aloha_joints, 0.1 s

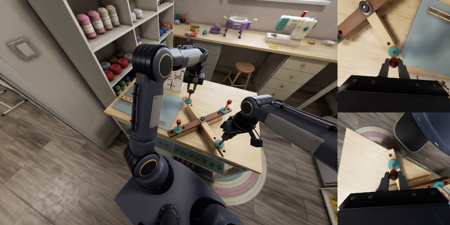R joints -28 23 8 105 -21 65 0, 374 -39 180, 0 0 -100, -74 68 0, 23. L joints -12 33 -17 75 -11 72 26, 540 258 180, 0 0 -100, -42 91 0, 23. Torso joints 469. Base. Head 37 54. Camera 31 45 674, 47 36 -81, 61 -80 0
[-0.212, 0.579, -0.301, 1.310, -0.199, 1.264, 0.448, 0.21, -0.497, 0.409, 0.134, 1.832, -0.367, 1.141, -0.008, 0.21, 0.469, 0.000, 0.000, 0.000, 0.651, 0.936]

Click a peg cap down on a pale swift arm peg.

[-0.210, 0.587, -0.300, 1.313, -0.198, 1.253, 0.449, 0.00, -0.496, 0.415, 0.132, 1.838, -0.370, 1.129, -0.005, 0.00, 0.469, 0.000, 0.000, 0.000, 0.651, 0.936]
